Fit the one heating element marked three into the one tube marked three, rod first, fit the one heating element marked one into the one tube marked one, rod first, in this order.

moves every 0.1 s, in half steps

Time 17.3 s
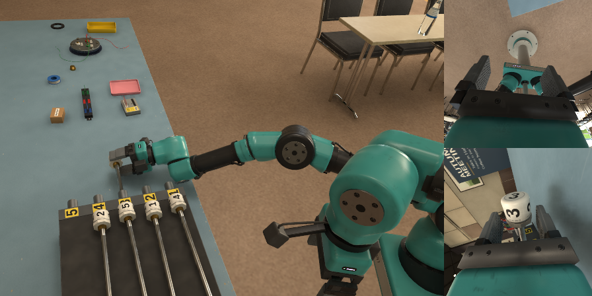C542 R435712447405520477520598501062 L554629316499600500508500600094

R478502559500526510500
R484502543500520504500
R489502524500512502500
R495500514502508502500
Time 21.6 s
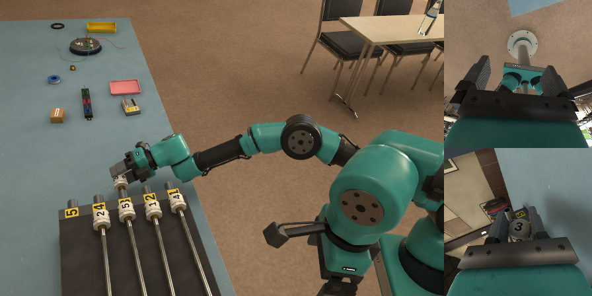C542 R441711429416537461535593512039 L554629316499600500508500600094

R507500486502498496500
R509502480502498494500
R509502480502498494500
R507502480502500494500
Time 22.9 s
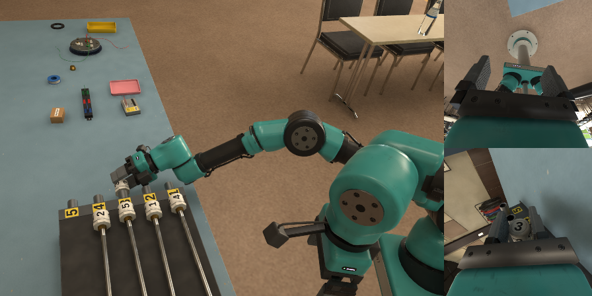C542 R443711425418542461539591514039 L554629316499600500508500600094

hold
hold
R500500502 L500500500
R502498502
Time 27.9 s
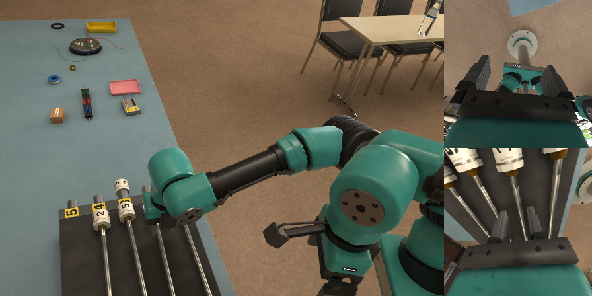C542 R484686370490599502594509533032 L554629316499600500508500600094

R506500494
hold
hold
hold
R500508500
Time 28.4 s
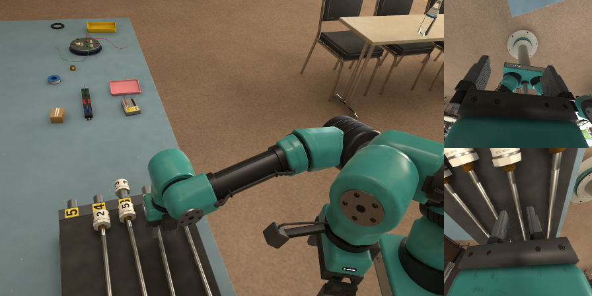C542 R485686370490600501594509533032 L554629316499600500508500600094

R498518500
R496532502
R496542502
R496546502
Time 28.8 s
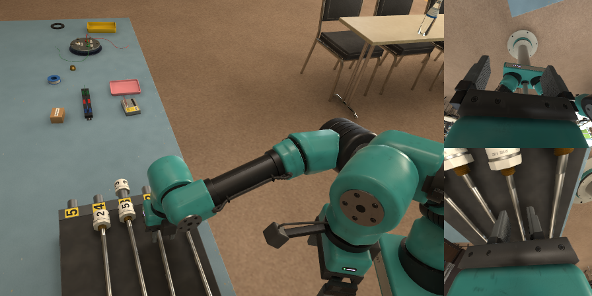C542 R484692370490600501594509533032 L554629316499600500508500600094

R496542500500500500489
R496530500
R498518500
hold
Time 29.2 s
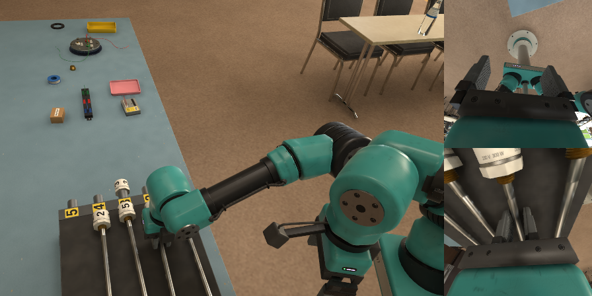C542 R484699370490600501594509533021 L554629316499600500508500600094

hold
R500500500500500500479
hold
hold
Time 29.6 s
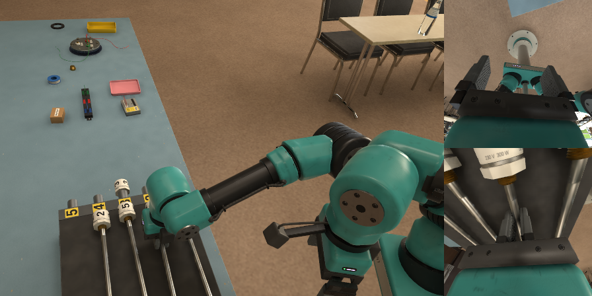C542 R484699370490600501594509533012 L554629316499600500508500600094

hold
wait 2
R500492502
R498480504
R496462508498500498500
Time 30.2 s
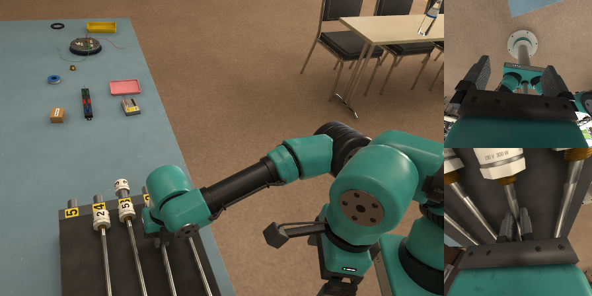C542 R483698370490600501594509533011 L554629316499600500508500600094

R496450512496500498500
R495444522494500500500
R493450534494502502500
R490464552494502506500
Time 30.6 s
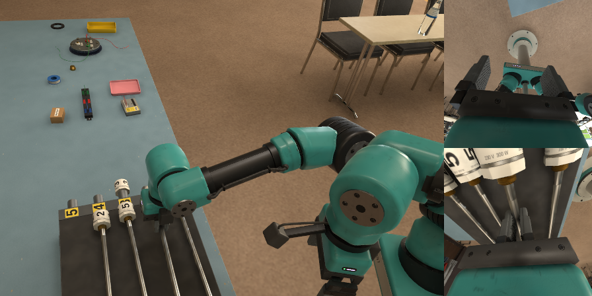C542 R482687375490600498594510532011 L554629316499600500508500600094

R488478568494502510500
R487490589494502512500
R484498603495502516500
R484504609495504518500
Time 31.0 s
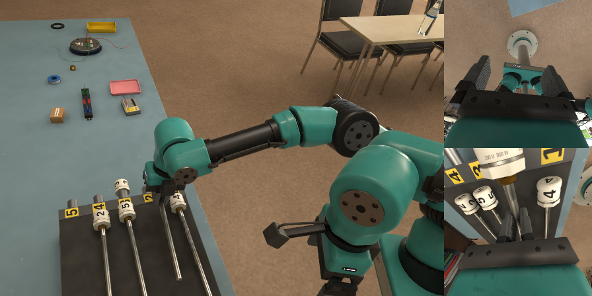C542 R479684394481598494593520531011 L554630316499600500508500600094

R484504609495504518500
R484506609495504516500
R484506611495504518500
R484504609495502518500
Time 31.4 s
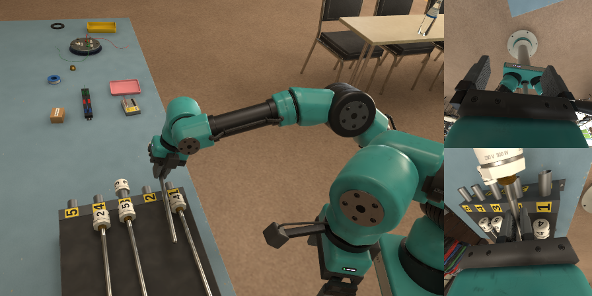C542 R476686417468594491590533527011 L554630316499600500508500600094

R484504611495502518500
R484506611495504518500
R484504611495504518500
R484504611495504518500
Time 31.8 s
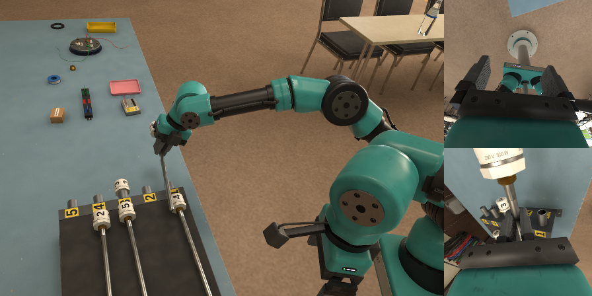C542 R473687441455589488586546523011 L554630316499600500508500600094

R484504611495504518500
R484504611495504518500
R484506609495502518500
R484506611497502518500
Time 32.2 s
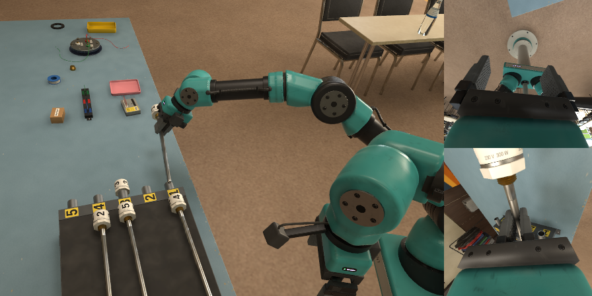C542 R469688466444581486579558519011 L554629316499600500508500600094

R486506601497504516500
R489516584495504514500
R490526566496502512500
R493536540498502508500
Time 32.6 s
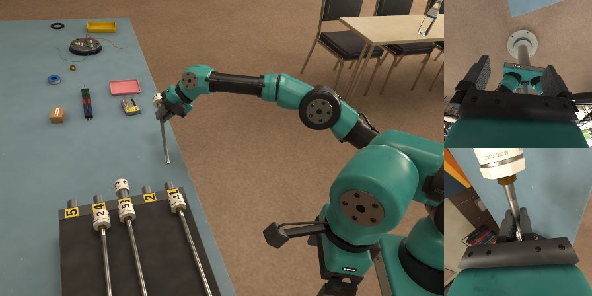C542 R467692485435574485573567516011 L554629316499600500508500600094

R499544516
R500552504
R502554498
R502550498
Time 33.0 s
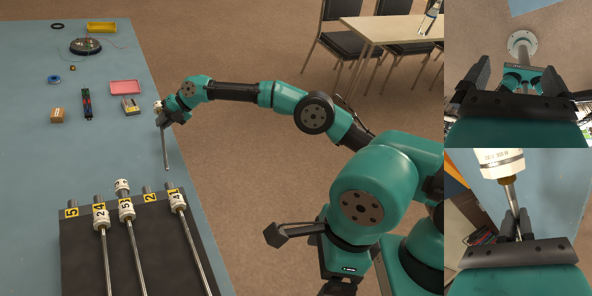C542 R467702487434573485572568515011 L554630316499600500508500600094

R502548498
R500538498
R500522498
R500508498
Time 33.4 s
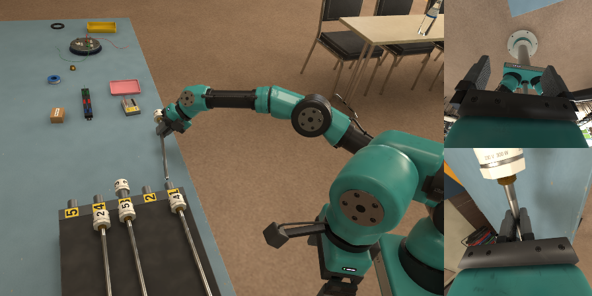C542 R467711486434574485572568515011 L554629316499600500508500600094

hold
hold
R502500496
R504500494
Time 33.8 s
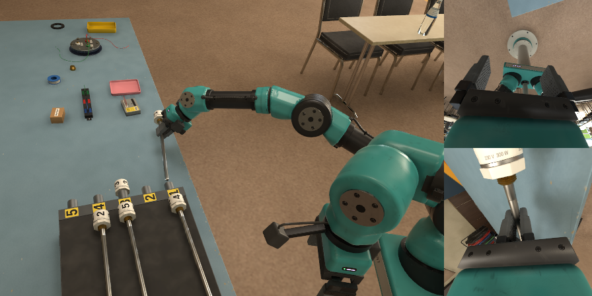C542 R467711486434574485572568515011 L554629316499600500508500600094

R506500488500498498500
R507498482502498496500
R507500478502500494500
R507500476500500494500
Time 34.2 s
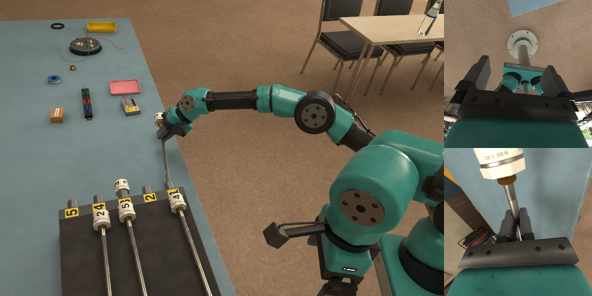C542 R468711482436576485574565516011 L554629316499600500508500600094

R509500474500498494500
R507498470502498494500
R505500462502496494500
R502500454502494494500
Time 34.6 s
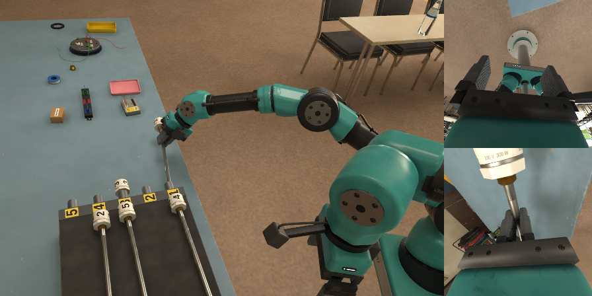C542 R470711474440579485576562519011 L554629316499600500508500600094

R504500446502494492500
R506498436502492492500
R511498426502490492500
R515500415502490490500
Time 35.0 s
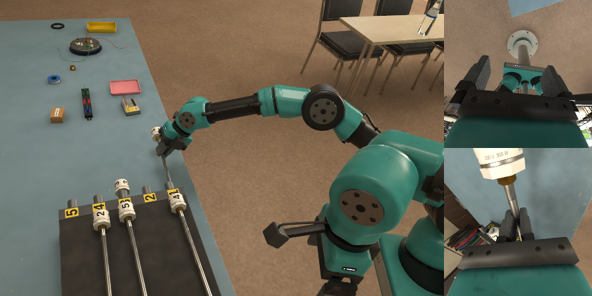C542 R471711459446582482578557525011 L554629316499600500508500600094

R519500413504492490500
R523500411502494490500
R525504415498494492500
R523506425496496494500
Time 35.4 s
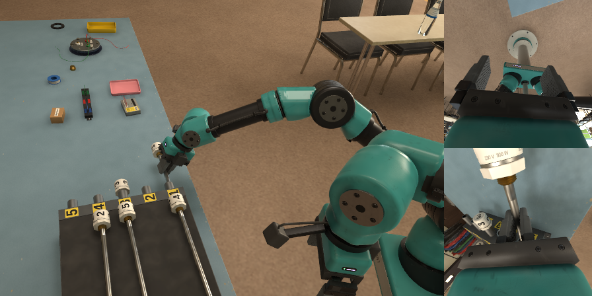C542 R476712441452586480581552529011 L554629316499600500508500600094

R518506443496498496500
R513504464496498498500
R505502484
hold
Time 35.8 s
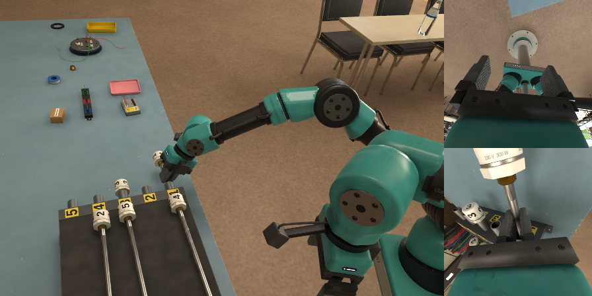C542 R478713434453586478581551528011 L554629316499600500508500600094

hold
hold
R500500500500500500532
hold
hold
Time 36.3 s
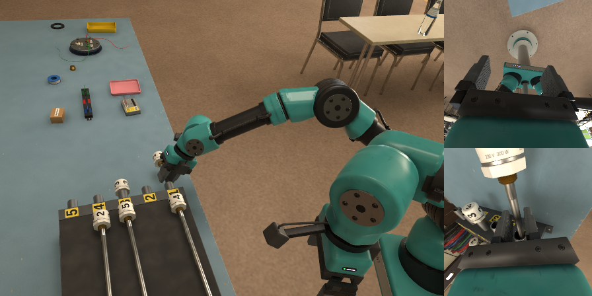C542 R478713434453586478581551528023 L554629316499600500508500600094

hold
hold
hold
R498500504500502500504
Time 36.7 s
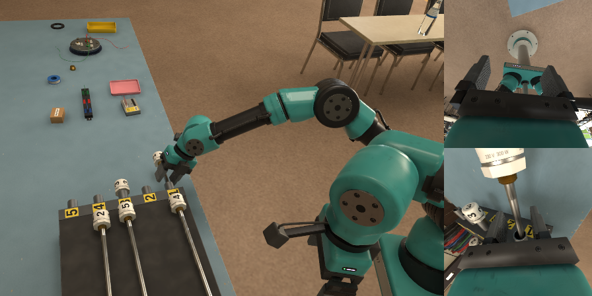C542 R478713434453586478581551528043 L554629316499600500508500600094

R496502508502502498500
R493504520508502498511
R485506537512506496500
R478508551516508495506
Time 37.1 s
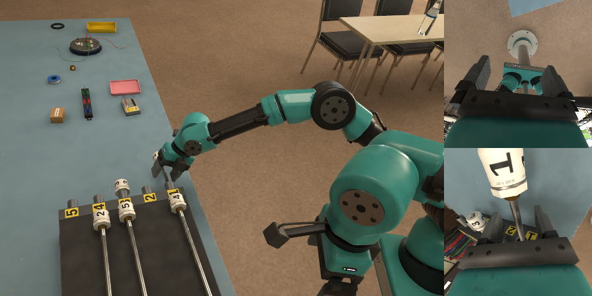C542 R476714440455588485583547528061 L554629316499600500508500600094

R472512561520508499500
R468512569522510501500
R470512569520510503500
R476508557516508505500
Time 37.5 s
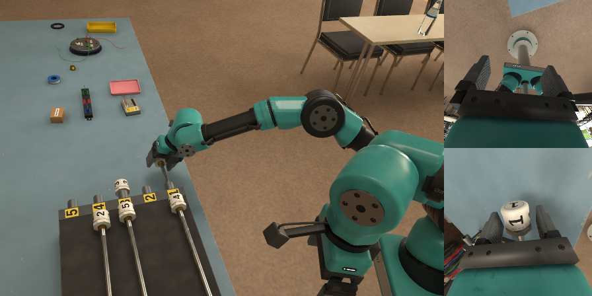C542 R470716455454589501585544530062 L554629316499600500508500600094

R483506539510506506500
R489504518506504504500
R494502508
hold
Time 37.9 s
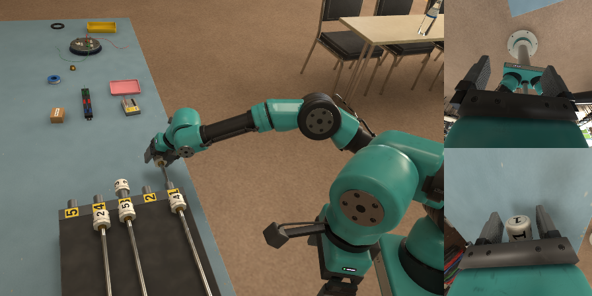C542 R468717458452588505585544530062 L554629316499600500508500600094

R500500502
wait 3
R500502502500500500486
R498504504500500500460
R498502502498500500460
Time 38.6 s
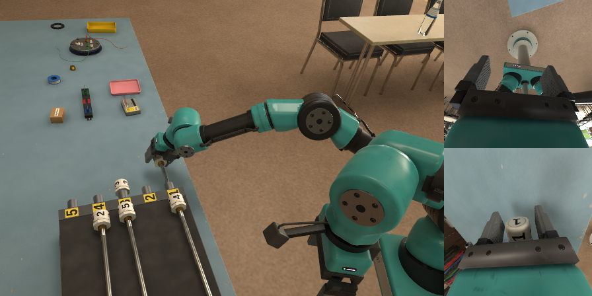C542 R467717459452588506585544529053 L554629316499600500508500600094

R500500500500500500460
R500500500500500500460
R500500500500500500490
R500500500500500500490
R500500500500500500490
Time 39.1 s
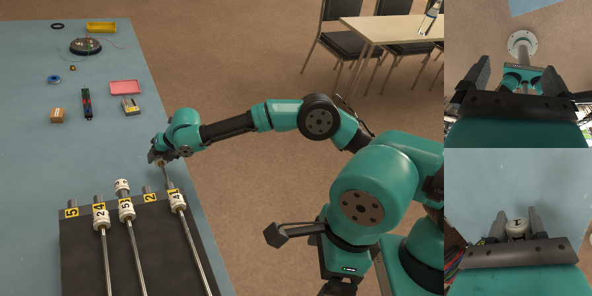C542 R467717459452588505585545529038 L554629316499600500508500600094

hold
hold
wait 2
R504498494502500498500
R507494484504500496500
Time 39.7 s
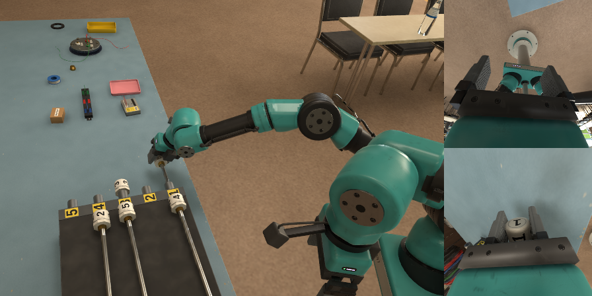C542 R468717458453588506585543530038 L554629316499600500508500600094

R513490466508500494500
R520488451510500490500
R524488443508500490500
R526492443506500490500
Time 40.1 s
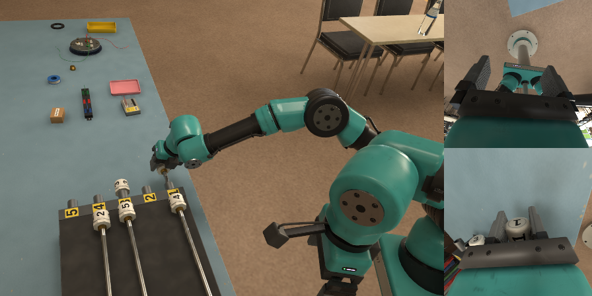C542 R472715448459590512588536533038 L554629316499600500508500600094

R524496443504500492500
R520498451500500494500
R517498459
R513500470
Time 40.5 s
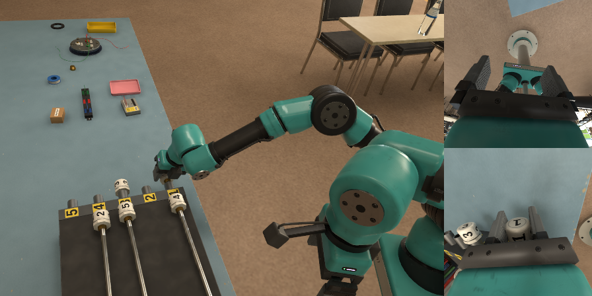C542 R476715438462591513589532533038 L554629316499600500508500600094

R509498476
R507498482
R505500486
R504500492
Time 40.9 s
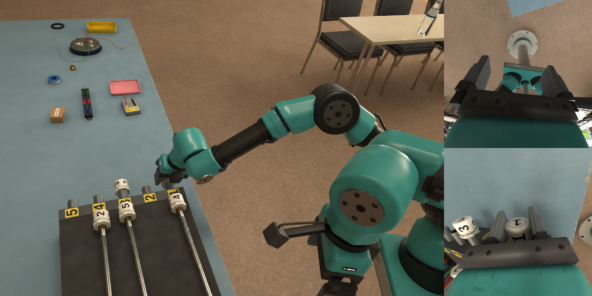C542 R477715435461591513589533533038 L554630316499600500508500600094

hold
hold
R502500496498500498508 L500500500
R500500498500500500518
hold
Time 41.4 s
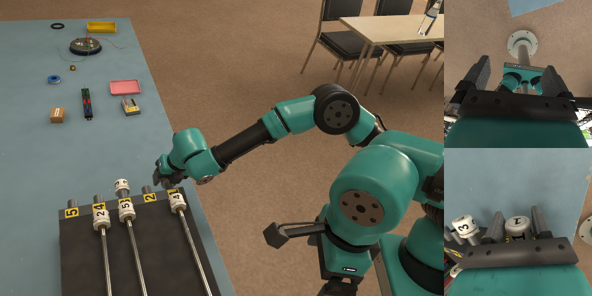C542 R477714434461591514589533533052 L554629316499600500508500600094

hold
L500500500
R502500502
R502490504
